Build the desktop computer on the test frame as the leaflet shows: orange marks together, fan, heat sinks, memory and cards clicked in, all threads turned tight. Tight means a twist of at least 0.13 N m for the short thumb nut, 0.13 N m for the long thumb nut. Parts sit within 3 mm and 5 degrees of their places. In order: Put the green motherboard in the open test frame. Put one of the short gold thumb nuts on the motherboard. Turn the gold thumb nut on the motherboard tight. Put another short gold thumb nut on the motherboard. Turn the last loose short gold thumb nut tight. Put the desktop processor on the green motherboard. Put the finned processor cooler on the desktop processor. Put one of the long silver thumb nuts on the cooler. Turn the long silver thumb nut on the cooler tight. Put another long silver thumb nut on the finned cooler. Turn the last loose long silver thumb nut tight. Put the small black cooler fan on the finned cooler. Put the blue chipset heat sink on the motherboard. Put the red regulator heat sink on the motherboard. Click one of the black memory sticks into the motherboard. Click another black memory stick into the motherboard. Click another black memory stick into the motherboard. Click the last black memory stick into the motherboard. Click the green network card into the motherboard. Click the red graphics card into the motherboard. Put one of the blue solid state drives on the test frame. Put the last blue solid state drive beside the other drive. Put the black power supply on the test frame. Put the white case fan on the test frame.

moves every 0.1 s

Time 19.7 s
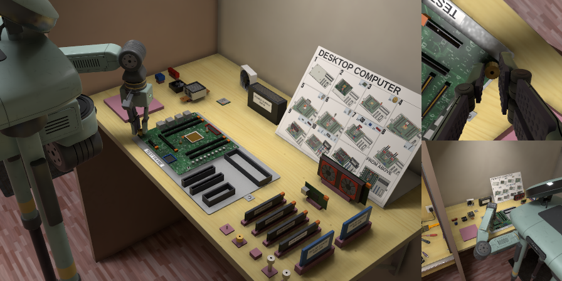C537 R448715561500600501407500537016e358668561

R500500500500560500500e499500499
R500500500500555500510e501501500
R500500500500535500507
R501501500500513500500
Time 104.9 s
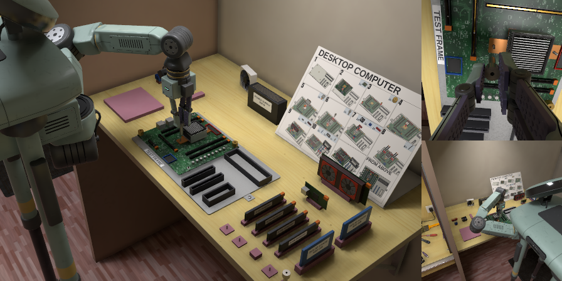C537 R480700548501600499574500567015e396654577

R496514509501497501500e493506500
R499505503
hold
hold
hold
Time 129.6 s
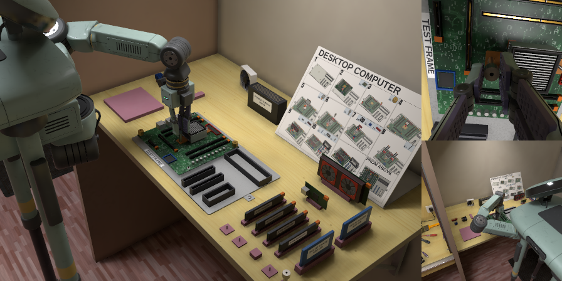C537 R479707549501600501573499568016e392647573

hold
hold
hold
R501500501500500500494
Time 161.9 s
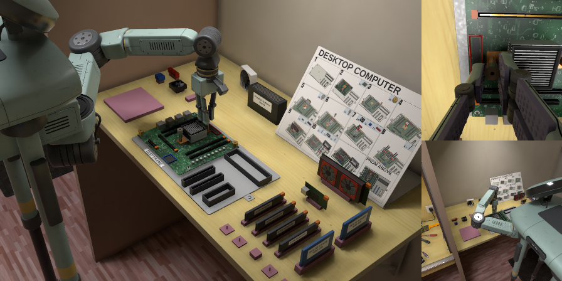C537 R500707564499600499414499449016e412661581

R499500500500560500500
R499500500500561500500e501500500
R499500500500560501500e500495499
R499500501500559501500
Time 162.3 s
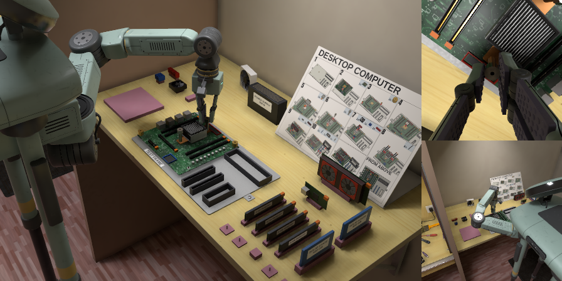C537 R500707564499600500406499535016e412659580

R499500501501561500500e500501500
R499500501501561500500e499497499
R500500501501556500510
R500500501500535501508
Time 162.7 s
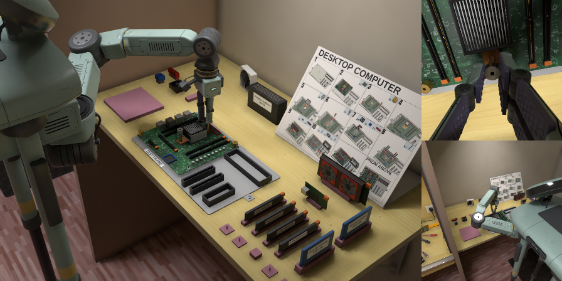C537 R499707564500600501468499595017e412660581

R500500501500512501500
hold
R500500500501496500500
R500500500500475500500
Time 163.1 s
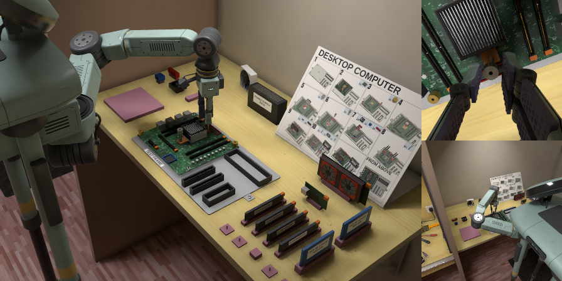C537 R499707564499600502476498597024e413661581

R500500500500453500500
R500500500500442500500
R500500500500439500500e496481495
R499500500500439500500
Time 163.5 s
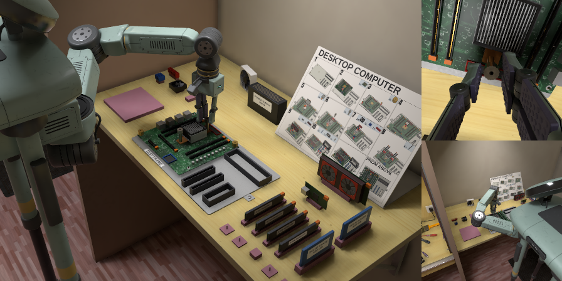C537 R500707564498600501414498551024e412654579

R499499500500441500500
R500500500500440500500
R501500500500439500500e498495498
R500500500500439499500e498501500
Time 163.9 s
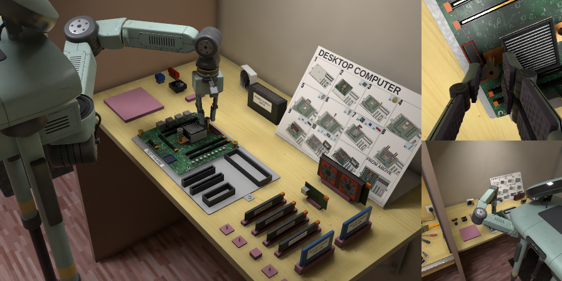C537 R499707564498600499406498466024e411649577

R500500500500440499500e497506502
R500500500500439500500
R500500499500439500500e499501500
R500500500500439500500e498498499
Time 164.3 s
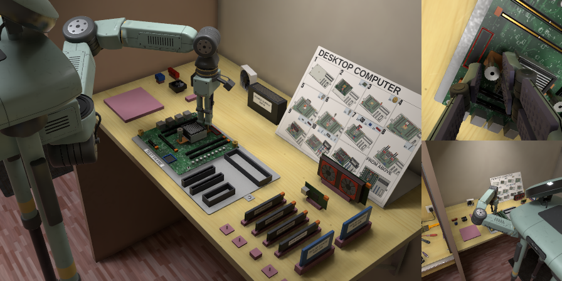C537 R499707564500600499468499405024e410649577

R500500500500440500500e498504501
R500500501500439500500e498500500
R500500500500439500500e498501500
R500500500500439500500e499498499
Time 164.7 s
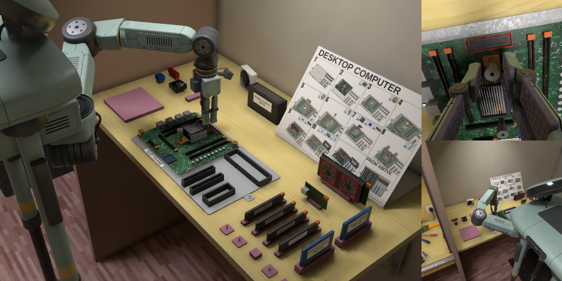C537 R499707564501600499554499416024e409649577

R500500500500440500500e499500500
R500500500500439500500e499499500
R500500500499439500500e500503501
R500500500500439500500e500502501
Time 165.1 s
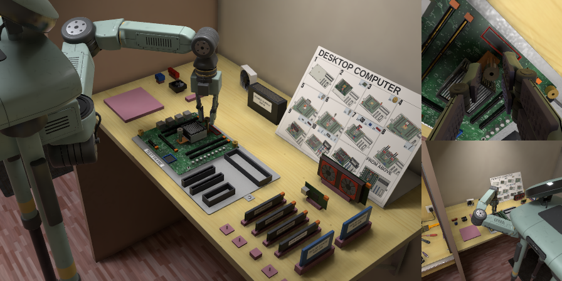C537 R499707564502600500598498479024e409649577

R500500500500440500500e501502501
R500500500500440500500e501499500
R500500500500444500486
R500500500500464500500
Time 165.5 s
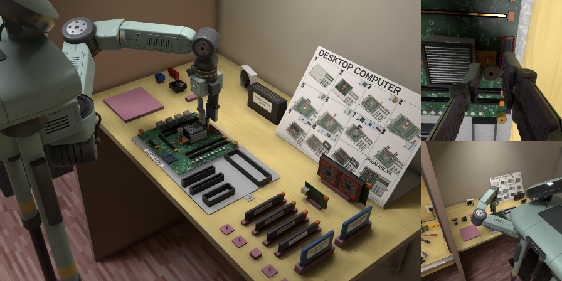C537 R499707564501600501578498562024e410648577

R500500500500487500500
hold
R501500501500500500500
hold
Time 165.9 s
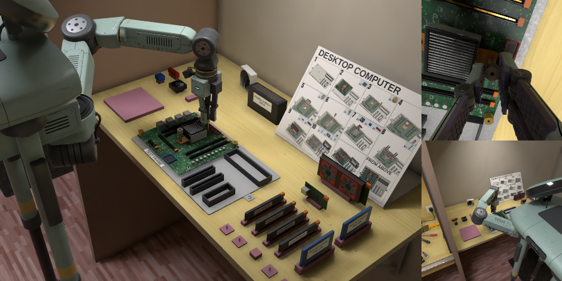C537 R499707564500600501563499578016e410647576

R501499501500500500493
R501499501500500500504
hold
hold
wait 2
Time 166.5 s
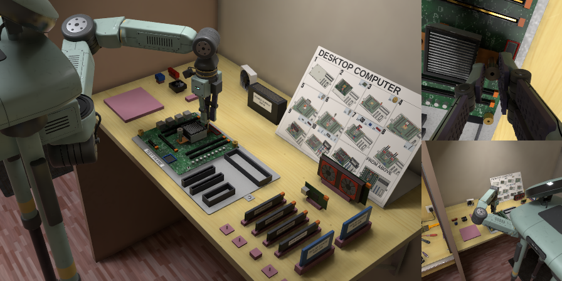C537 R499707564500600501563499578016e410646576

R501499501500523499500
R501499501500545499500e499519507
R501499501500554499500
R501499501501556499500
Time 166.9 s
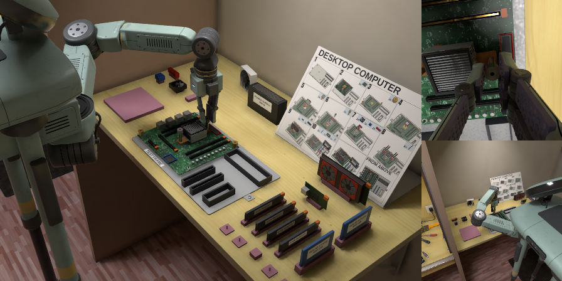C537 R499707564501600500593499538016e410652578

R501499501500556499500
R501499501500555499500
R501499500500555499500
R501499500500555499500e504518504
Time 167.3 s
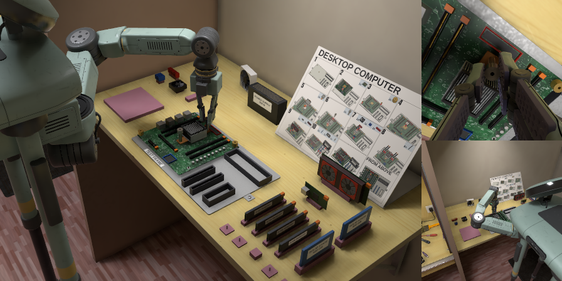C537 R499707564501600500591499458015e411659580

R501499500500554499500
R501499500500555499500e500501500
R500499500500554499500
R500499500500554500500e501503501
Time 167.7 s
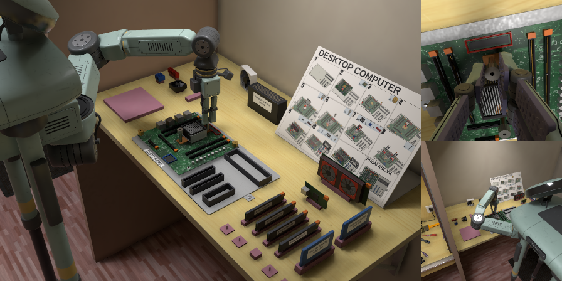C537 R499707564501600499533499406015e411662581

R500499500500555500500e501495499
R500499500500554500500
R500499500500554500500e501495499
R500500500500554500500e501494499
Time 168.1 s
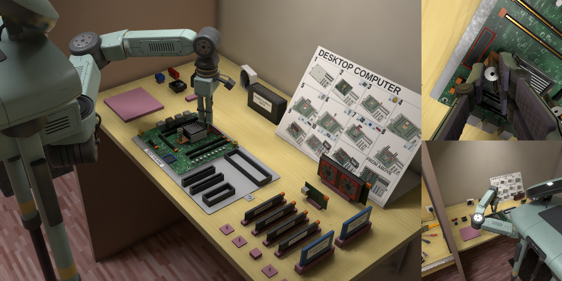C537 R500707564500600499456499410015e412661581

R500500500500555500500
R499499500500553500500e501496499
R499499500500545500500e500492498
R499499500500534500500
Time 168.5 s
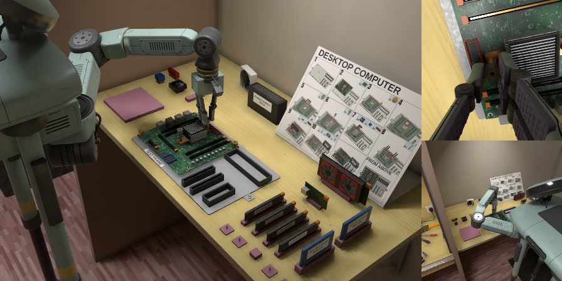C537 R500707564499600499406499465015e412659580

R499499500500530501500
R499500500500529501500
R499500500500529500500e499492498
R499500501500530500500
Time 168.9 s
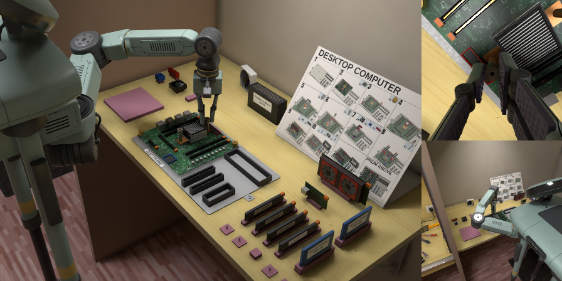C537 R500707564499600499400499508015e412660581

R499500501501530500500
R499499501501528500500
R499499501500521501500
R499499501500514501500
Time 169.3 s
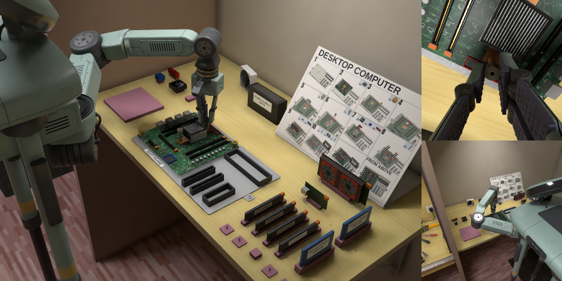C537 R500707564499600500411499545016e413661581

R500500500500494500500
hold
hold
hold
hold
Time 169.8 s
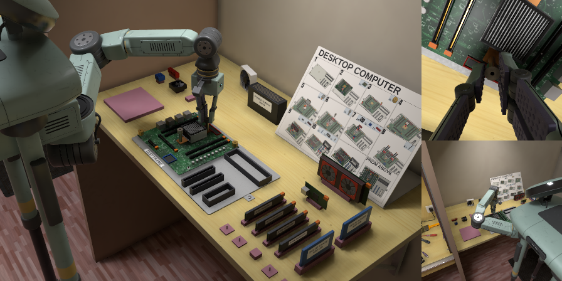C537 R500707564499600500409499541015e413661581

R500500500501500500511
hold
R500500500500500500500
hold
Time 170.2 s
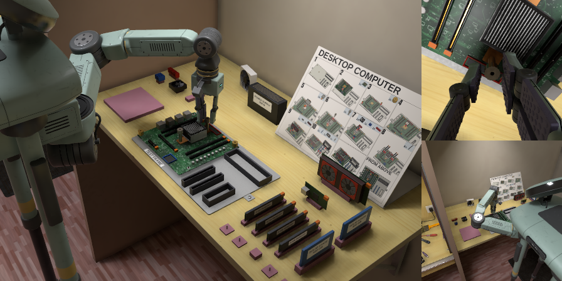C537 R500707564499600500409499541027e413661581

hold
hold
R499495501500499500500
R498484504500496500500
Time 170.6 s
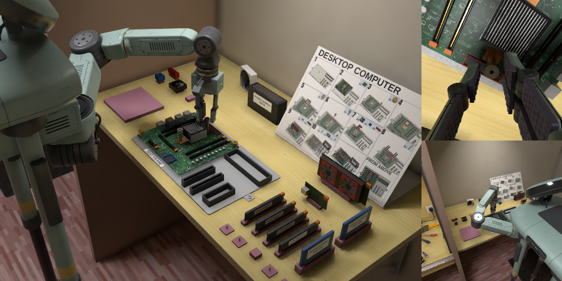C537 R499706565499600500408499540027e413660581

R496479511500488500536
R491483523500475500500
R487490533500465500500
R486496538501460500500
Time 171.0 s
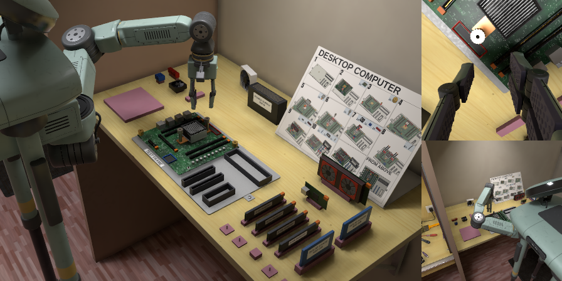C537 R495699575499600500400499501045e408656579

R485499539501458500500
R485501538501459500500
R485501540501458500500
R485501539501458500500
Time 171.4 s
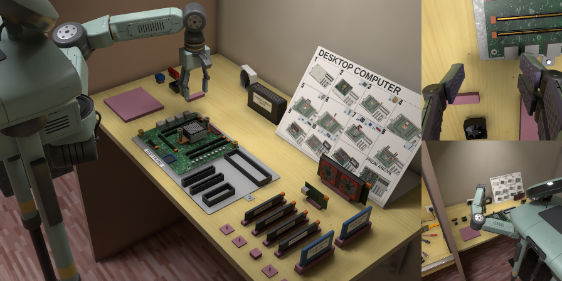C537 R489700592499600500419499442063e402653578

R485501538500459500500
R485502539501459500500
R485501540501458500500
R485501540501457500500
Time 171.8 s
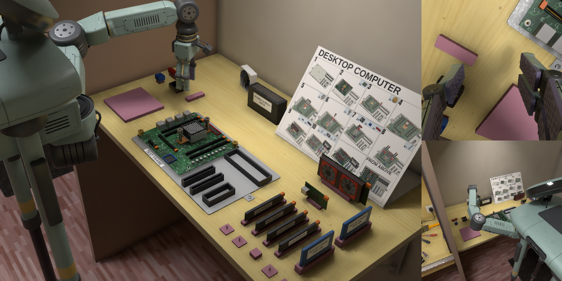C537 R482700609499600499469499405063e400651577

R485502538501459500500
R485503539501458500500
R486505539501458500500
R486509539501458500500
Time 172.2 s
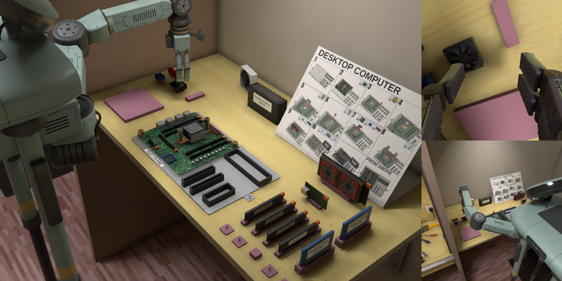C537 R476702626499600499530499405063e402651577

R488515532501466500500
R491522522501476500500
R496520511501488500500
R499511504500495500500
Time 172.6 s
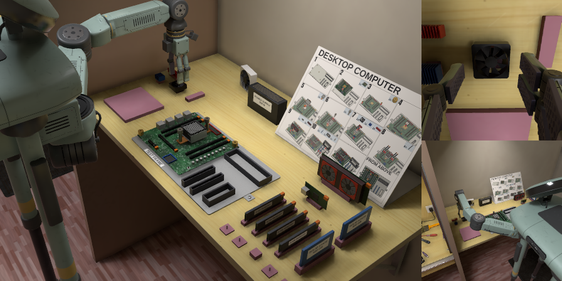C537 R473710635499600499558500419063e403654578

hold
hold
hold
R499507500501500500500
R499514500
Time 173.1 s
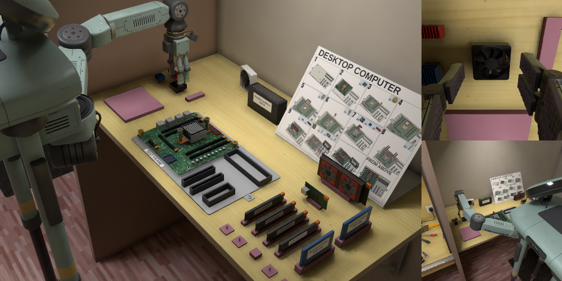C537 R473711635499600500559500419063e403655578

R500517500
R500514499500501500476
R500508499
R500503500
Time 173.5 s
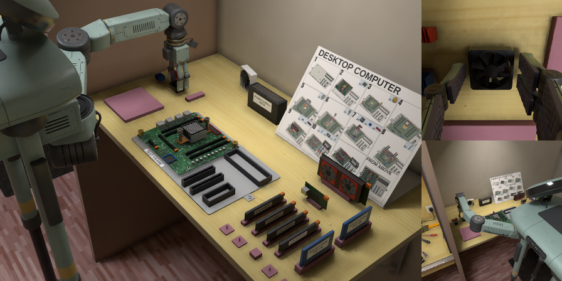C537 R473716634499600500558500419057e402657579

hold
hold
hold
hold
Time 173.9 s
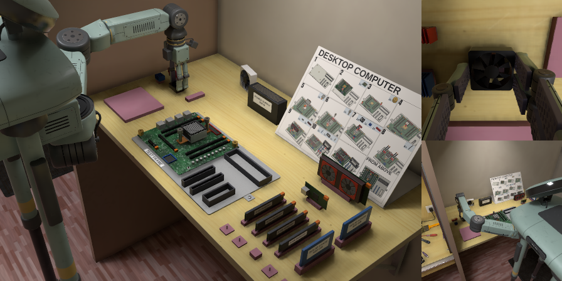C537 R473716634500600500558500419049e402658579

R502488489
R505477476
R509475459
R512479444
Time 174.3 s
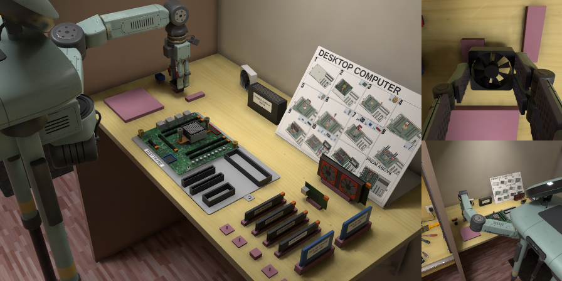C537 R475709625500600501558501419049e398652577

R514485437
R514487436e490494495
R514487436e494499498
R514487436
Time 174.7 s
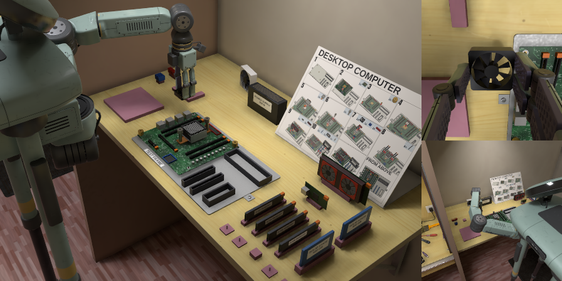C537 R481703597500600501558501418049e394648574

R514488435e504499501
R514489435e509503504
R515493436e513499503
R514499439e517492501
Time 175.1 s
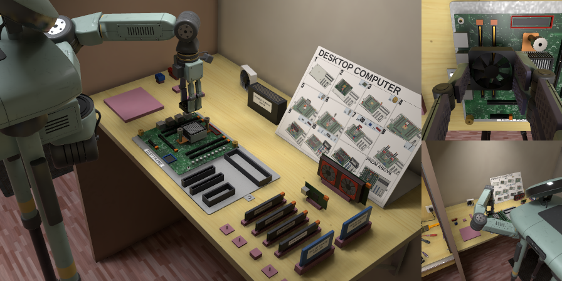C537 R486699570500600501558501419049e397646574

R510510457
R505518477
R502515490
hold
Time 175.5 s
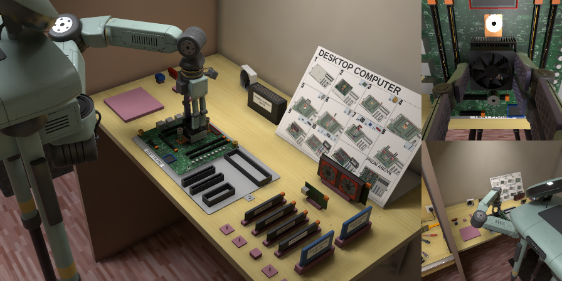C537 R489704557499600500558500419049e401646575

hold
hold
R500502500
R500504500500499500500
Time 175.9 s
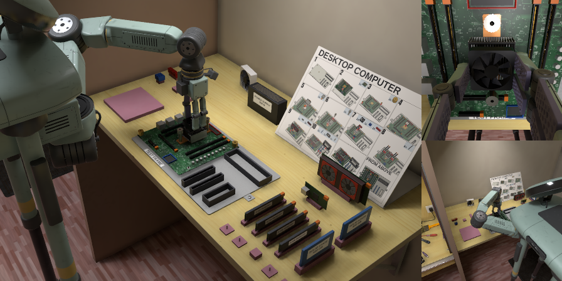C537 R489704557500600500558500419049e401646575

R500505500
R500504501
R500503500
R500503500
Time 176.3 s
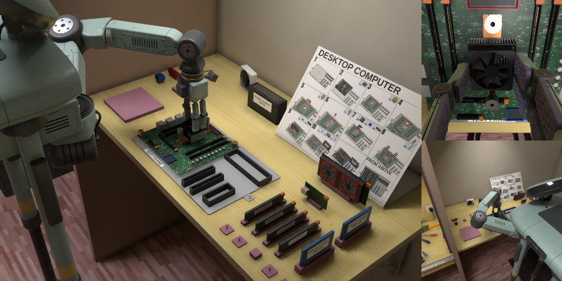C537 R489706557499600500559500419049e401646575

R500505500
R500506500
R500507500
R500509500
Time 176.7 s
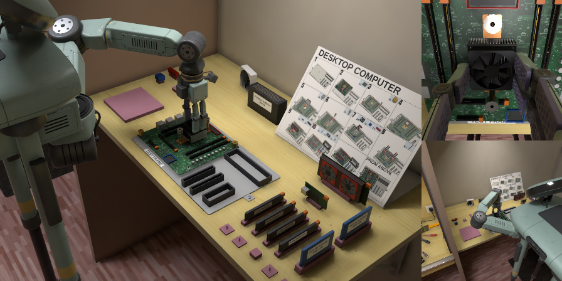C537 R489707557500600500559500419049e401647575

R500512500
R500514500
hold
hold
R500510500
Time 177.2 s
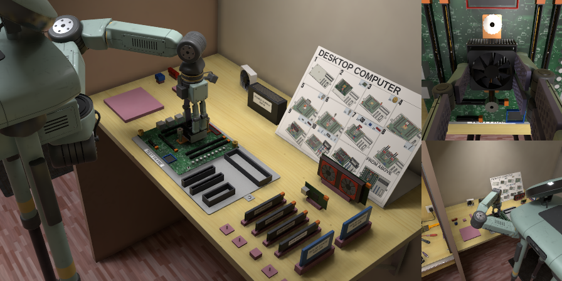C537 R489707557500600500559500419049e401647576

R500508500
R500505500
R500502500500500500510
R500501500
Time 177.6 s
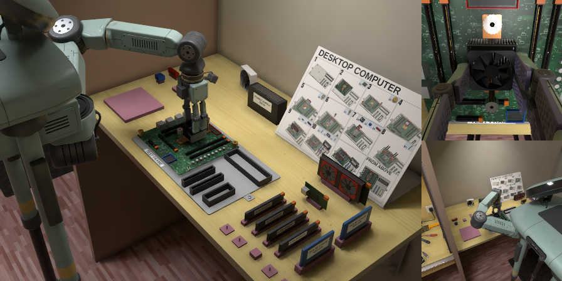C537 R489707557500600500559500419050e401647575

hold
hold
R500498501
R499490504
